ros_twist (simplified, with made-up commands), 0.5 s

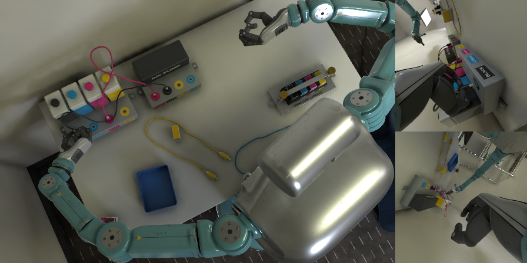R 495 -187 277, 88 38 -28, -40 92 0, 10, tips 17 29 106, 17 65 108, 6 44 74. L 649 390 80, 85 -24 -47, 26 97 -3, 2, tips 17 -34 106, 20 -57 108, 6 -45 62. Base. Camera 184 260 1407, 14 -12 -98, -67 -74 0

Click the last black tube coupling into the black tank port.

right_twist: {linear: {x: 0.000, y: 0.000, z: 0.000}, angular: {x: 0.00, y: 0.00, z: 0.00}}
right_gripper: {position: 0.011}
right_thumb: {thumb_x: 0.000, thumb_y: 0.000, thumb_z: 0.000}
right_index: {index_x: 0.000, index_y: 0.000, index_z: 0.000}
right_middle: {middle_x: 0.000, middle_y: 0.000, middle_z: 0.000}
left_twist: {linear: {x: -0.001, y: 0.002, z: -0.019}, angular: {x: 0.00, y: 0.00, z: 0.00}}
left_gripper: {position: 0.000}
left_thumb: {thumb_x: 0.000, thumb_y: 0.000, thumb_z: 0.000}
left_index: {index_x: 0.000, index_y: 0.000, index_z: 0.000}
left_middle: {middle_x: 0.000, middle_y: 0.000, middle_z: 0.000}
cmd_vel: {linear: {x: 0.000, y: 0.000}, angular: {z: 0.000}}
